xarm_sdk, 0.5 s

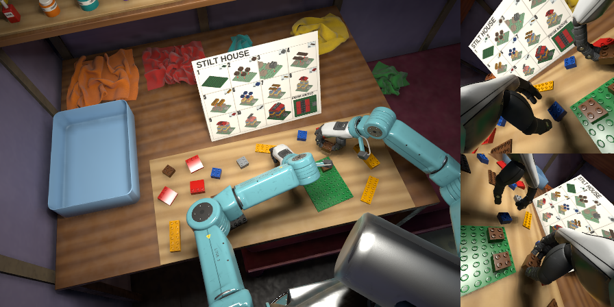R 593 -145 849, 1 0 -100, 67 74 0, 25, tips 15 27 124, 24 67 125, 6 67 125. L 552 21 849, 0 0 -100, -96 -27 0, 47, tips 15 -15 124, 23 -78 125, 6 -78 125. Base. Camera 114 217 1851, 46 -4 -89, -20 -98 -7
right.set_servo_cartesian([593.3, -145.3, 849.1, 180.0, 0.4, 137.6])
right.set_gripper_position(222)
right.move_thumb(15.1, 26.8, 124.0)
right.move_index(23.9, 66.7, 125.1)
right.move_middle(5.9, 67.1, 124.8)
left.set_servo_cartesian([552.0, 20.7, 849.3, 179.9, -0.1, -74.6])
left.set_gripper_position(420)
left.move_thumb(15.1, -15.3, 124.0)
left.move_index(23.5, -77.8, 125.1)
left.move_middle(6.1, -77.7, 124.6)
base.move(0.0, 0.0, 0.0)

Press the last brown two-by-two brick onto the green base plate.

right.set_servo_cartesian([513.1, -141.2, 849.5, 180.1, 0.4, 112.5])
right.set_gripper_position(92)
right.move_thumb(19.3, 64.6, 107.0)
right.move_index(21.2, 46.9, 118.2)
right.move_middle(5.8, 49.1, 116.8)
left.set_servo_cartesian([586.8, 153.1, 851.9, 179.8, 0.3, -68.0])
left.move_thumb(15.2, -15.5, 124.1)
left.move_index(23.5, -78.2, 125.1)
left.move_middle(6.2, -77.7, 124.5)
base.move(0.0, -0.1, 0.0)
